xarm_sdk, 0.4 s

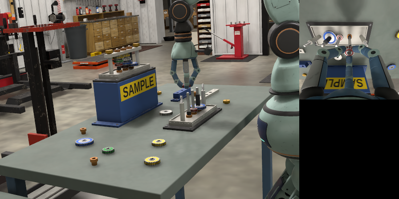R 311 -32 140, 0 1 -100, 80 59 0, 19, tips 0 -17 146, 16 9 146, -15 9 146. Base. Camera 262 1411 438, 12 -96 -23, -99 -11 -8
arm.set_servo_cartesian([310.8, -32.2, 140.2, 179.8, -0.4, 126.4])
arm.set_gripper_position(114)
arm.move_thumb(0.0, -17.4, 146.0)
arm.move_index(15.5, 9.0, 146.2)
arm.move_middle(-14.8, 8.8, 146.5)
base.move(0.0, 0.0, 0.0)

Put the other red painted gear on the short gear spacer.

arm.set_servo_cartesian([307.2, -28.3, 121.7, 179.8, -0.4, 126.4])
arm.set_gripper_position(26)
arm.move_thumb(0.0, -1.6, 137.9)
arm.move_index(-3.9, -2.4, 134.8)
arm.move_middle(5.3, -3.6, 134.0)
